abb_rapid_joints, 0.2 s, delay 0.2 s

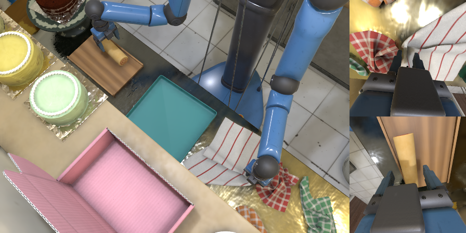R joints 52 4 107 0 -111 -128, 311 -512 928, 0 -1 -100, 97 -25 0, 80. L joints 14 13 86 0 -98 -27, 505 323 873, 1 0 -100, -22 -97 0, 32. Torso joints 766. Base. Camera 769 198 2078, -25 -22 -94, -53 85 -5
T_ROB_R: MoveAbsJ [52.1,4.4,106.7,0.0,-110.8,-127.6], vmax, fine, tool0;
T_ROB_R: g_MoveTo 79.6;
T_ROB_L: MoveAbsJ [14.4,12.9,85.9,0.3,-98.4,-27.3], vmax, fine, tool0;
T_ROB_L: g_MoveTo 32.0;
Set_torso [765.9];
Set_base [0.0,0.0,0.0];

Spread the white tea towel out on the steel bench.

T_ROB_L: MoveAbsJ [14.1,13.4,89.2,0.4,-102.2,-41.0], vmax, fine, tool0;
Set_base [0.1,0.0,0.0];
